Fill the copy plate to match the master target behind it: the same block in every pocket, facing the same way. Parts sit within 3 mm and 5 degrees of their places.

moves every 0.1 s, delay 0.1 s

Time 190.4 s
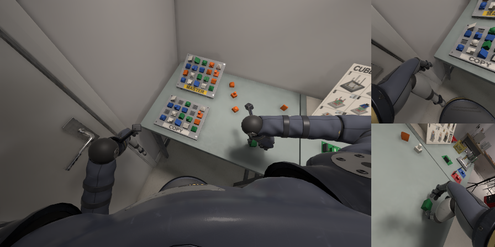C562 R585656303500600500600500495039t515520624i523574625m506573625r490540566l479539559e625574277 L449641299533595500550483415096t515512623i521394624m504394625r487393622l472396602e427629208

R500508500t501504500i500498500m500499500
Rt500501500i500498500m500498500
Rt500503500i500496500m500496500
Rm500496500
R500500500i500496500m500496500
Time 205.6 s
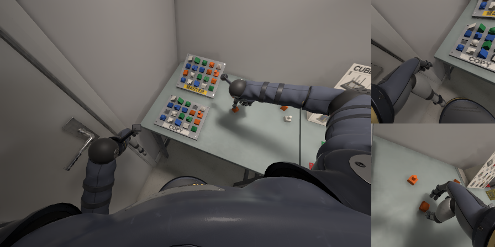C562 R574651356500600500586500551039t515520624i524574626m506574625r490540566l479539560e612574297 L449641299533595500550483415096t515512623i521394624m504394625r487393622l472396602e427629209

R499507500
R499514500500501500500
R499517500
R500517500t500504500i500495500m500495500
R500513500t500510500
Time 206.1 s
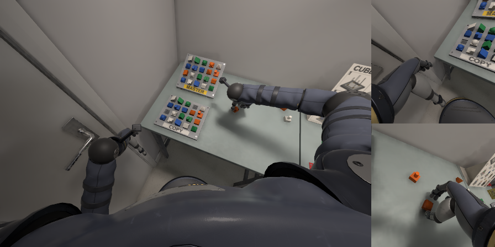C562 R573656356500600500586500550039t515520624i524573626m506573625r490540566l479539560e610577297 L449641299533595500550483415096t515512623i521394624m504394625r487393622l472396602e427629208

R500508499t500505500i500494500m500495500
Rt500504500i500494500m500494500
R500501500i500498500m500498500
Rt501509498i500497499m500497498r500500499l500500498
Rt502516496i499495498m500495497r500500497l501500497
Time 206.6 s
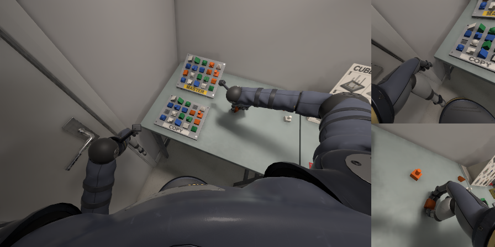C562 R573660356500600500586500550026t515526625i524567626m506567626r490540566l478539560e609578297 L449641299533595500550483415096t515512623i521394624m504394625r487393622l472396602e427629209

R500499500t502517495i499493498m499493497
R500494500i499491498m499492498r500500497l501501497
R500488500r500500497
R500481500l500500498e505489500
R499476500m500492497r500500497l500500498e506487500
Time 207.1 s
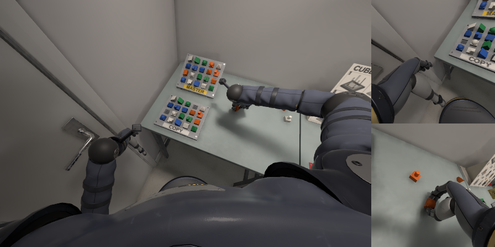C562 R573655356500600500586500550023t515528624i524566626m506566625r491540561l479540555e610576297 L449641299533595500550483415096t515512623i521394624m504394625r487393622l472396602e427629208

R493475501500498500500e503489502
R484478501500495500500r499501497l500501498
R469484502500490500500
R455489503500485500500
R443494503500482500500r500501499l500501498
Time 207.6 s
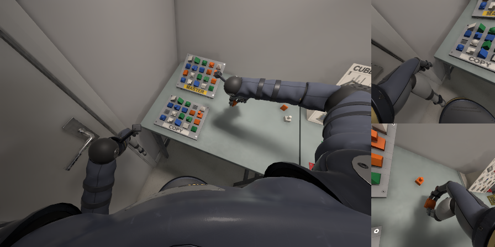C562 R563645357500600500580500560023t515528624i524566625m506566625r490541557l478541552e609573300 L449641299533595500550483415096t515512623i521394624m504394625r487393622l472396602e427629209

R436497504500480500500e468506523
R434499504500479500500e465504523
R435499504500479500500t501516495r500501499e465505520
R441501503500480500500e465505517
R450502503500483500500e469505513
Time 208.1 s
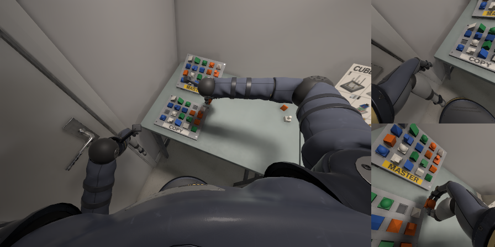C562 R526644360501600500548500587023t515528624i524566625m506566625r490542556l478542551e588577313 L449642299533595500550483415096t515512623i521394624m504394625r487393622l472396602e427629208

R464505502500489501500e478504508
R478508501500493501500
R491513500
R498518500
R501517500
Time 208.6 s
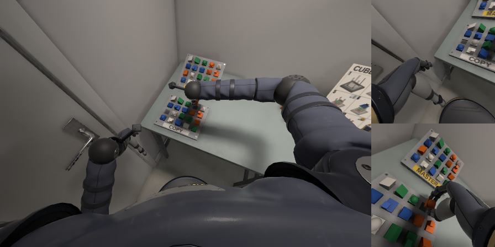C562 R515650361500600500537500593023t515528624i524566625m506566625r490542556l478542551e580581315 L449641299533595500550483415096t515512623i521394624m504394625r487393622l472396602e427629208

R500514500
R500509499
R500505500
hold
hold
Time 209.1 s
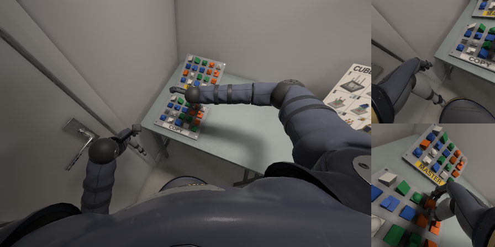C562 R515655361500600500538500593023t515528624i524566625m506566625r490542556l478542551e580583314 L449642299533595500550483415096t515512623i521394624m504394625r487393622l472396602e427629208

hold
R501502499501501500500
R501505498502503500500
R501506499
R500506500
R500505500
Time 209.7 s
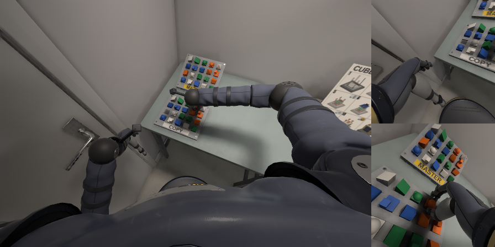C562 R515657360500600502540499592023t515528624i524566625m506566625r490542556l478542551e579585314 L449641299533595500550483415096t515512623i521394624m504394625r487393622l472396602e427629208

R500505500t501512497i499493498m500494498
R500503501t500504499i500498499m500498499
R500501501t500499500i500501500m500501500
Rt500498500i500502500m500502500
Rt500497500i500504500m500503500
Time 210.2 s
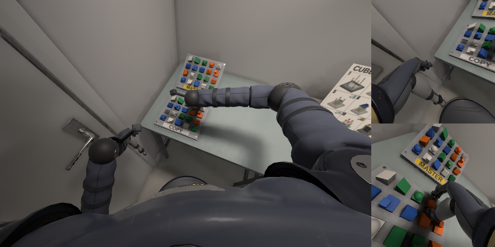C562 R515658361500600502540499592026t515526624i524568625m507568625r490542556l478542551e579585314 L449641299533595500550483415096t515512623i521394624m504394625r487393622l472396602e427629209

Rm500503500
hold
R501500500t501498500
R501495500t501497500
R500488500e503492503
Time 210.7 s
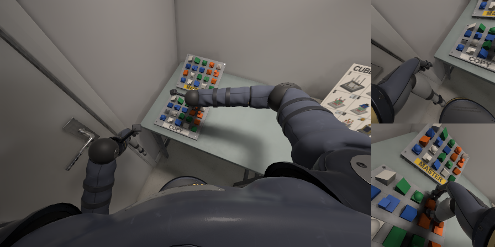C562 R515657361500600501540499592032t515524624i524571625m507571625r490542556l478542551e579585314 L449642299533595500550483415096t515512623i521394624m504394625r487393622l472396602e427629208

R500479500t500499500r500499502l500499502e505488504
R501474500t500497501i500503500m500503500r500499504l500499503e506487504
R507476500500501500500r500497505l501498506e510489501
R515481500r500499506l500499504e516489498
R530488500500503500500l500500502e526489493
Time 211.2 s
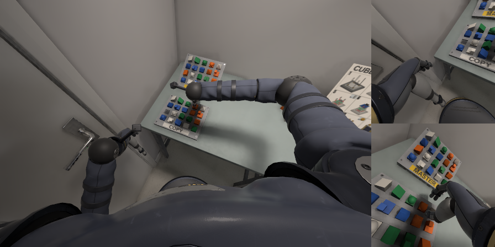C562 R519646361500600502541498591039t515520625i524574625m507573625r490540562l478540556e584579315 L449641299533594500550483415096t515512623i521394624m504394625r487393622l472396602e427629208

R545493500500505500500r500501503l500500502e535490487
R556497499500506500500r500500502e542490481
R563499499499506500500r500500502e545488476
R565499499499507500500l500500501e543487473
R565499500500507500500e540485471
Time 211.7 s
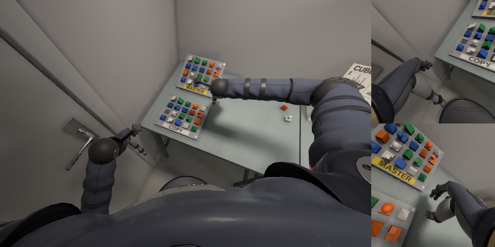C562 R549643360500600501551499586039t515520625i524574625m507574625r490540566l478540558e606572303 L449641299533594500550483415096t515512623i521394624m504394625r487393622l472396602e427629209

R565500500500507500500l501500501
R566500500499507500500
R566500499500507500500
R565499499500506500500l500499501
R565500499500506500500
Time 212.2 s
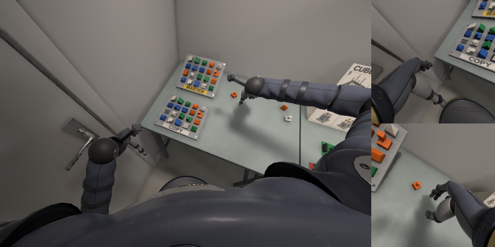C562 R585643359500600501561499579039t515520625i524574625m507574625r490540566l479539559e623565285 L449641299533594500550483415096t515512623i521394624m504394625r487393622l472396602e427629209

R565500500500507500500e516486476
R565500500500507500500e513486479
R565500500500507500500
R565501499500507500500
R564501499500507499500
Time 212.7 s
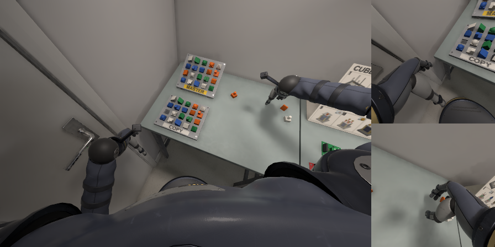C562 R621644358499600500571500570039t515520625i524574625m507574625r490540566l479539560e630558273 L449641299533595500550483415096t515512623i521394624m504394625r487393622l472396602e427629208

R558502500500506499500
R549505500500505500500
R535509500500504500500
R521512500
R509513500
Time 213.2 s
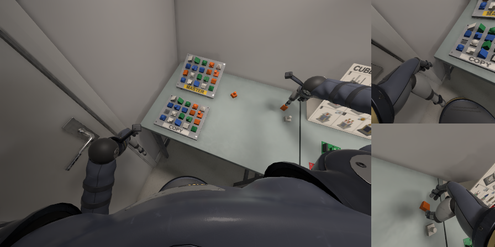C562 R645648358500600500577500564039t515520625i524574625m507574625r490540566l479539560e630559272 L449641299533595500550483415096t515512623i521394624m504394625r487393622l472396602e427629208

R502511500
hold
hold
hold
R500507500
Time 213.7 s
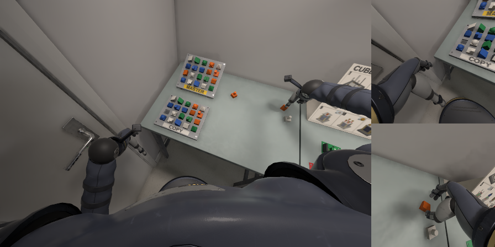C562 R645651358500600500577500564039t515520625i524574625m507574625r490540566l479539560e630560273 L449641299533595500550483415096t515512623i521394624m504394625r487393622l472396602e427629209

R500515500500499500500
R499518501
R500516500500499500500t500505500i500496500m500496500
R500512500t500506500i500495500m500495500
R499507500t500506500i500495500m500495500
